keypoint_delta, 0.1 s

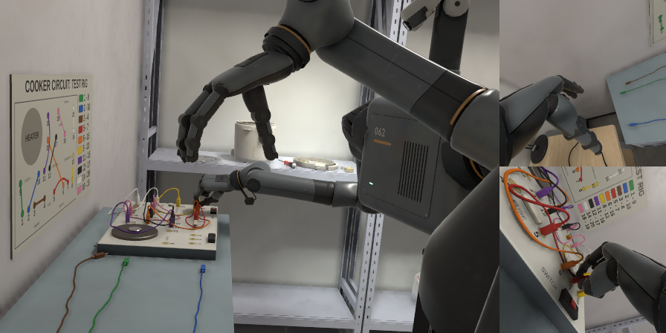R -129 409 1590, -44 78 44, -90 -39 -20, 0, tips 13 40 122, 24 57 124, 6 45 63, -14 43 56. L -19 96 663, 0 100 0, 93 0 36, 96, tips 17 13 122, 29 -106 123, 6 -107 125, -18 -107 121. Base. Camera 468, 1 17 99, 100 -8 0

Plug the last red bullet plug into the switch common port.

R500513503503502499503503500t509520491i498476488m500500500r500500500 L499500502500500499500500499 B500500500
